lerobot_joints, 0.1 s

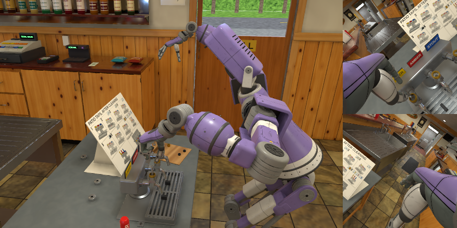R joints 17 116 36 74 119 -70 -6, 522 -453 424, 12 7 -99, 98 12 12, 96, tips 15 -12 123, 21 106 124, 4 106 125, -13 107 122. L joints 137 90 -87 116 90 -68 13, 470 364 244, 4 -1 -100, -97 25 -4, 12, tips 15 -28 125, 16 -66 126, 6 -44 73, -10 -40 66. Torso joints 356. Base. Camera 283 1213 789, 12 -91 -40, -99 -14 0
{"right_j1.pos": 16.9, "right_j2.pos": 115.6, "right_j3.pos": 35.6, "right_j4.pos": 74.3, "right_j5.pos": 118.7, "right_j6.pos": -70.3, "right_j7.pos": -6.2, "right_grip.pos": 100, "right_thumb_x.pos": 15.0, "right_thumb_y.pos": -12.1, "right_thumb_z.pos": 123.1, "right_index_x.pos": 21.1, "right_index_y.pos": 105.7, "right_index_z.pos": 124.2, "right_middle_x.pos": 4.0, "right_middle_y.pos": 106.4, "right_middle_z.pos": 125.3, "right_ring_x.pos": -12.5, "right_ring_y.pos": 106.7, "right_ring_z.pos": 121.6, "left_j1.pos": 136.7, "left_j2.pos": 90.1, "left_j3.pos": -86.7, "left_j4.pos": 115.9, "left_j5.pos": 89.5, "left_j6.pos": -68.0, "left_j7.pos": 13.0, "left_grip.pos": 12, "left_thumb_x.pos": 15.1, "left_thumb_y.pos": -28.1, "left_thumb_z.pos": 124.6, "left_index_x.pos": 15.6, "left_index_y.pos": -65.8, "left_index_z.pos": 126.0, "left_middle_x.pos": 6.5, "left_middle_y.pos": -43.7, "left_middle_z.pos": 73.3, "left_ring_x.pos": -10.1, "left_ring_y.pos": -40.4, "left_ring_z.pos": 65.7, "t1.pos": 355.7, "forward.pos": 0.0, "left.pos": 0.0, "turn_left.pos": 0.0}

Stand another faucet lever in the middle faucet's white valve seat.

{"right_j1.pos": 16.8, "right_j2.pos": 115.7, "right_j3.pos": 35.6, "right_j4.pos": 74.1, "right_j5.pos": 118.8, "right_j6.pos": -70.3, "right_j7.pos": -6.2, "right_grip.pos": 100, "right_thumb_x.pos": 14.9, "right_thumb_y.pos": -12.0, "right_thumb_z.pos": 123.1, "right_index_x.pos": 21.1, "right_index_y.pos": 105.6, "right_index_z.pos": 124.3, "right_middle_x.pos": 3.9, "right_middle_y.pos": 106.3, "right_middle_z.pos": 125.3, "right_ring_x.pos": -12.6, "right_ring_y.pos": 106.7, "right_ring_z.pos": 121.6, "left_j1.pos": 136.4, "left_j2.pos": 85.3, "left_j3.pos": -85.2, "left_j4.pos": 116.5, "left_j5.pos": 91.4, "left_j6.pos": -68.8, "left_j7.pos": 12.6, "left_grip.pos": 11, "left_thumb_x.pos": 15.1, "left_thumb_y.pos": -28.6, "left_thumb_z.pos": 124.6, "left_index_x.pos": 15.6, "left_index_y.pos": -65.3, "left_index_z.pos": 125.9, "left_middle_x.pos": 6.4, "left_middle_y.pos": -44.1, "left_middle_z.pos": 73.1, "left_ring_x.pos": -10.1, "left_ring_y.pos": -40.4, "left_ring_z.pos": 65.8, "t1.pos": 355.7, "forward.pos": 0.0, "left.pos": 0.1, "turn_left.pos": 0.0}
